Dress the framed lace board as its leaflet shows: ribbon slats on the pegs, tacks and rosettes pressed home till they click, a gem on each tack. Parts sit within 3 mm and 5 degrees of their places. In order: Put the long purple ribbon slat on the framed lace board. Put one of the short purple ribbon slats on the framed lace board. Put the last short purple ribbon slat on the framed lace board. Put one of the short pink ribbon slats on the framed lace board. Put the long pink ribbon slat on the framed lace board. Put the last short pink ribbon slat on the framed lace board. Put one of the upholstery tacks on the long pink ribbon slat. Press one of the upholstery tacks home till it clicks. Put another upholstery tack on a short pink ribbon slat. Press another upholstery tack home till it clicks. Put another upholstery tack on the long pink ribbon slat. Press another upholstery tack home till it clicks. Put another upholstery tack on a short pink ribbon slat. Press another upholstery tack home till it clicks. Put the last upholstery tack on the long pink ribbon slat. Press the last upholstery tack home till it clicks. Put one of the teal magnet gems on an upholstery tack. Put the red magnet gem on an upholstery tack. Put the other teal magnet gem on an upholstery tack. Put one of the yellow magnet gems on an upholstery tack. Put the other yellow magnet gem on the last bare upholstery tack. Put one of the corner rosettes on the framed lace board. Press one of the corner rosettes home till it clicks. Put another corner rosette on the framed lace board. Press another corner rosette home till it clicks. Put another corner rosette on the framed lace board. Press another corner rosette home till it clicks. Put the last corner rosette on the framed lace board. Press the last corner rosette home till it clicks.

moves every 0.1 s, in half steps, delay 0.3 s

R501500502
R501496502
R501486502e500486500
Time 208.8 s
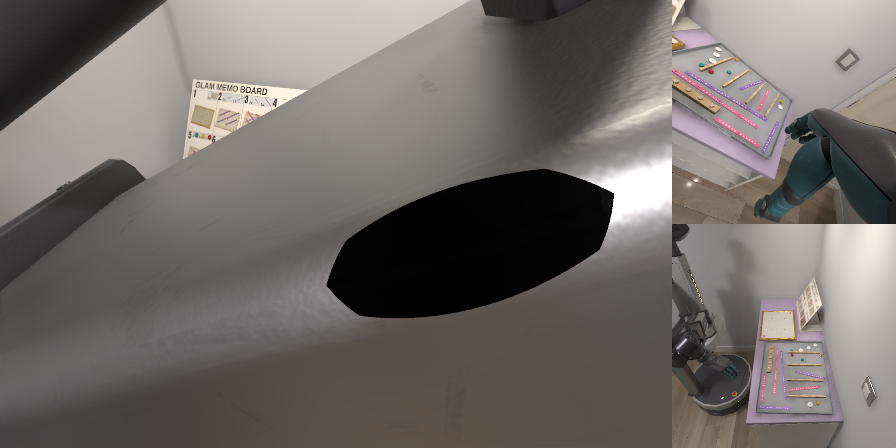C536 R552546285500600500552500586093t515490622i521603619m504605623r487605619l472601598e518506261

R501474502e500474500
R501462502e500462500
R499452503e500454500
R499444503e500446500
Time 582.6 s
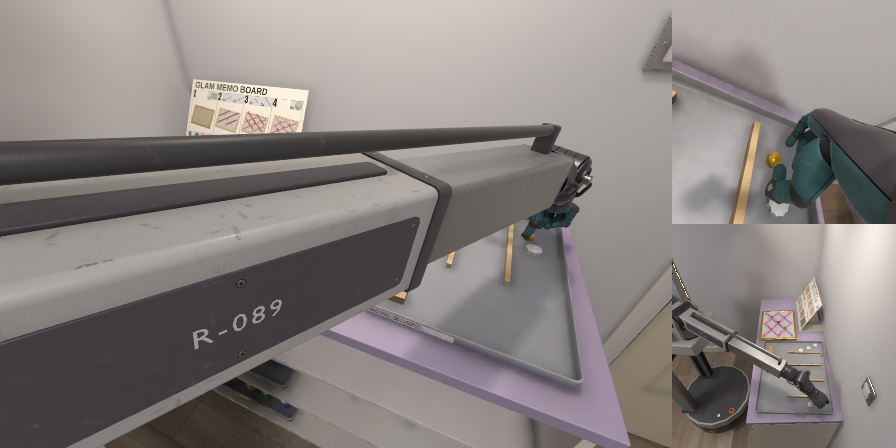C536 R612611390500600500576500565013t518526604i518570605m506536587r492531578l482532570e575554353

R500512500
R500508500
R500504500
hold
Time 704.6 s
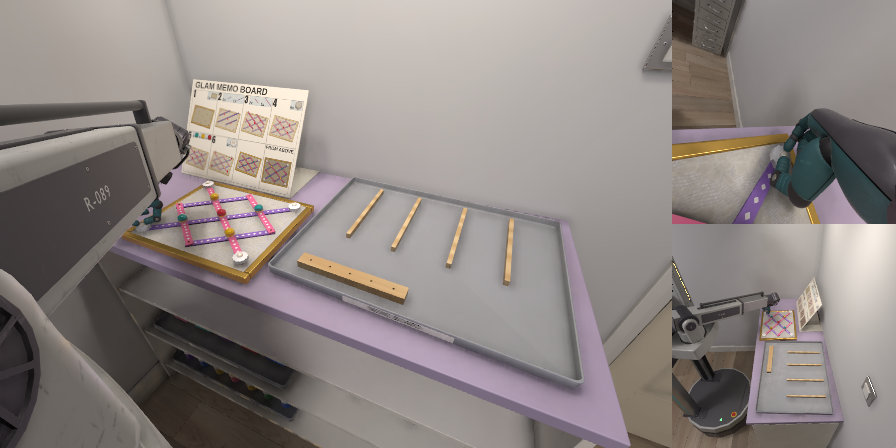C536 R383610398500600500406500465000t518536602i520558601m506534582r492530574l483531565e415554389

R503462490t500499500i500501500m500500502r500500502l500500502
R501448480t500496501i499503501m500501505r500502504l499501505
R501444455t500492501i499507502m500501505r499502505
R498448430t500490502i498510502m500501503r500501503l499500503
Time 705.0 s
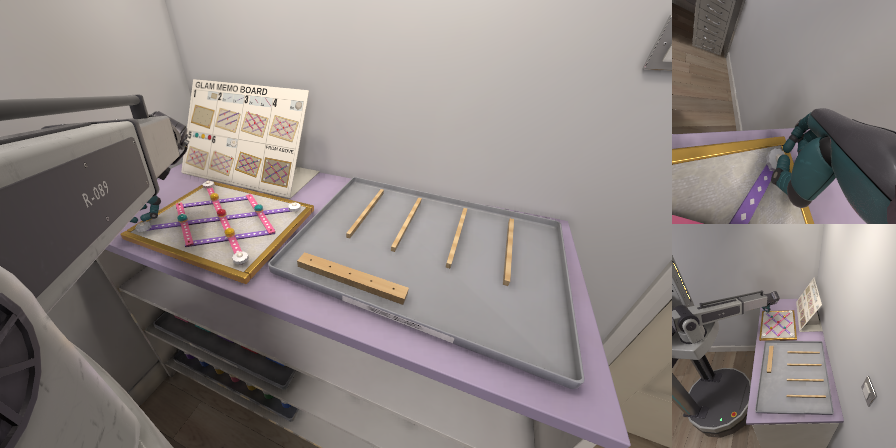C536 R383606398500600500406500465000t518538603i519558603m507533577r492529571l484531561e415551388

R499450415t499489502i498511502m500501503r500501503l500500502
R498450411t499489503i498511501m500501503l500501502
R499450413t498489502i498511500m500501503l500502504
R499450413t498488504i498511504m500501502
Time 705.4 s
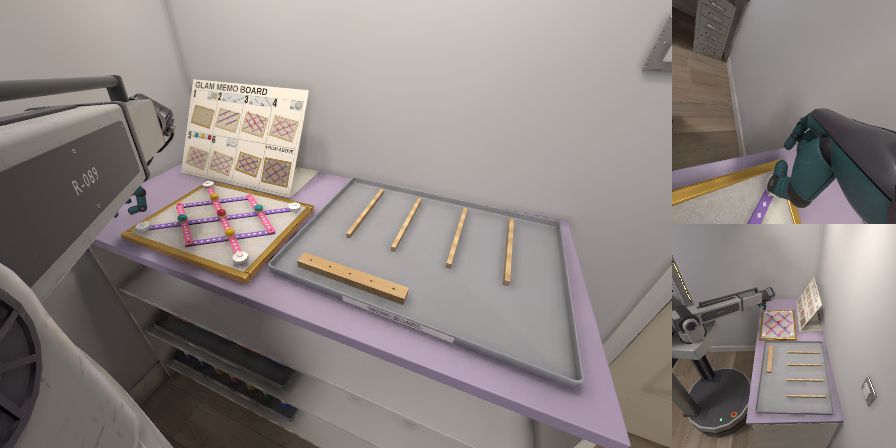C536 R383595387500600500406500465006t518529604i518566605m507534583r492531576l482531566e416542379

R500454422t498488509i498511510m500502502
R499460432t499489512i499511514
R499468445t500491511i500511512l500500501
R500476460t500490507i501510506
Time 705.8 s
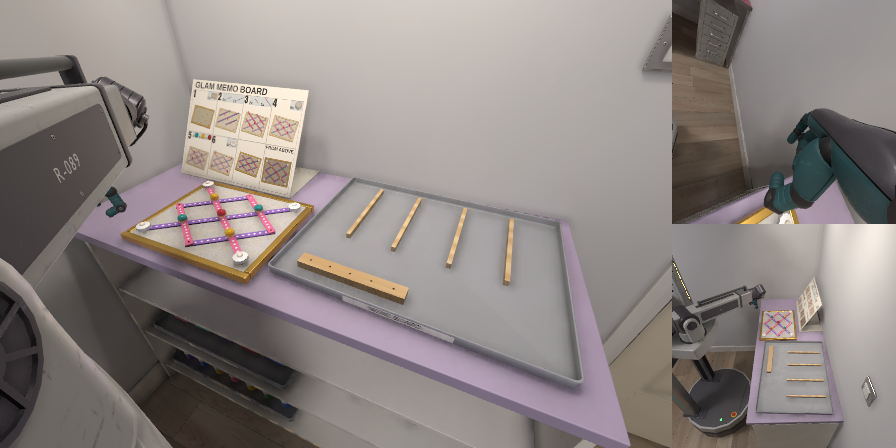C536 R382585369500600501406500465027t516515608i516580607m507535586r492532578l482532569e416533361

R503486478t502489503i501509500
R502494493t502488502i500509498
Rt502489501i500508498
Rt499493500
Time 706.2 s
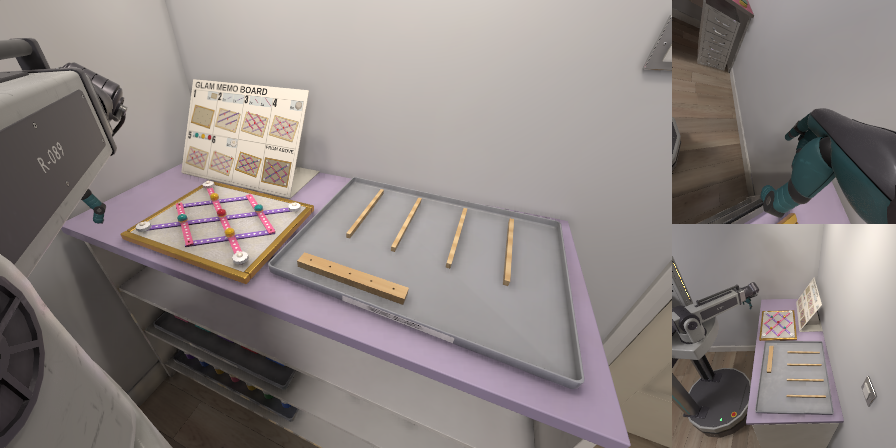C536 R382578358500600501406500465048t515502621i515594621m507537587r492532578l482532570e416527349

hold
Rt498500500
Rt499500500
hold
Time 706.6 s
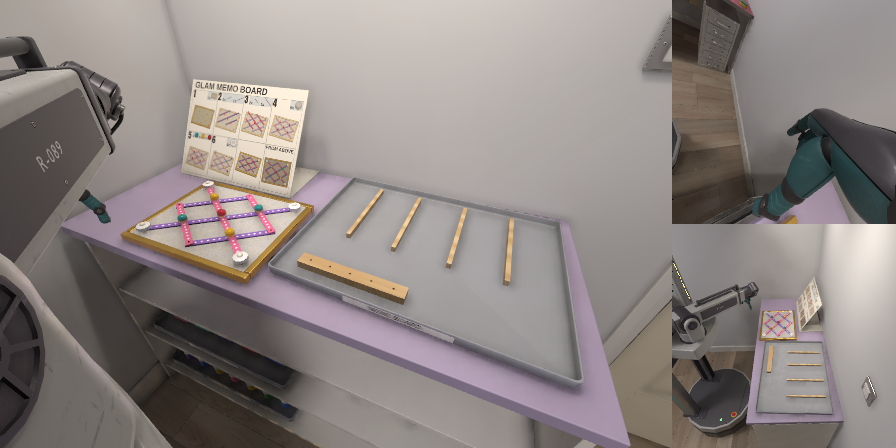C536 R382578358500600500406500465064t516490622i515603619m507537587r492532578l482532570e416526348

hold
hold
hold
hold
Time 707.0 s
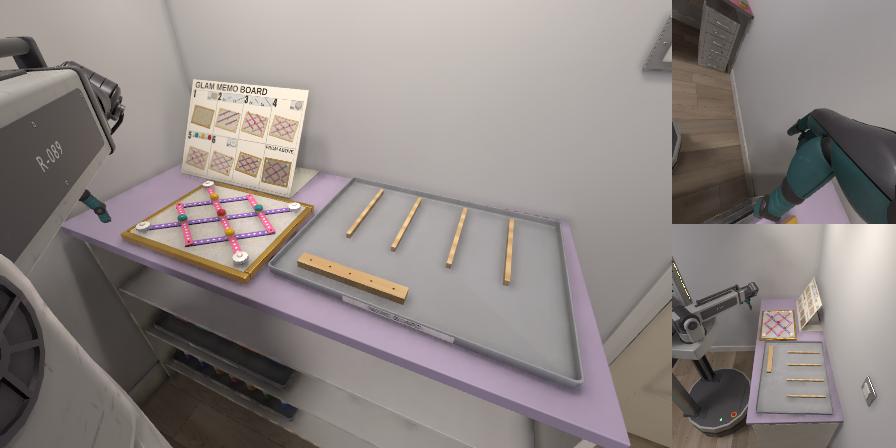C536 R382578358500600500406500465065t515490622i515603619m507537587r492532578l482532570e416526348

hold
hold
hold
hold
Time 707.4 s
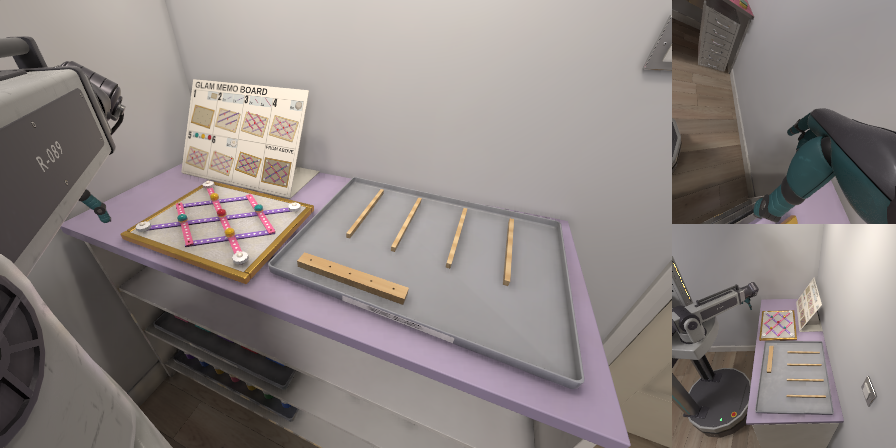C536 R382578358500600500406500465065t515490622i515603619m507537587r492532578l482532570e416526348

done
